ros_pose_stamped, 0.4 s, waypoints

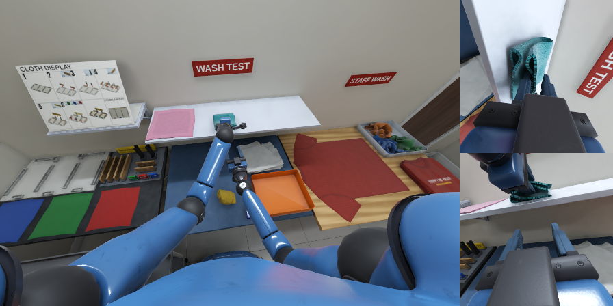R 626 -76 1112, 99 13 4, 13 -99 0, 62. L 759 -54 1201, 90 -8 -43, 43 -4 90, 25. Base. Head -6 52. Camera 105 -8 1761, 61 -7 -79, -11 -99 0
right_pose: {position: {x: 0.6264, y: -0.0759, z: 1.1124}, orientation: {x: -0.692, y: -0.046, z: -0.719, w: 0.047}}
right_gripper: {position: 0.0618}
left_pose: {position: {x: 0.7591, y: -0.0536, z: 1.2012}, orientation: {x: 0.626, y: 0.570, z: 0.360, w: 0.393}}
left_gripper: {position: 0.0250}
base: {forward: 0.0000, left: 0.0000, turn_left: 0.000}
head: {pan: -0.106, tilt: 0.906}

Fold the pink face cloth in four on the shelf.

right_pose: {position: {x: 0.6263, y: -0.0759, z: 1.1124}, orientation: {x: -0.692, y: -0.046, z: -0.719, w: 0.047}}
left_pose: {position: {x: 0.7116, y: -0.0508, z: 1.2044}, orientation: {x: 0.613, y: 0.557, z: 0.378, w: 0.413}}
left_gripper: {position: 0.0280}
base: {forward: 0.0000, left: 0.0002, turn_left: 0.000}
head: {pan: -0.105, tilt: 0.908}
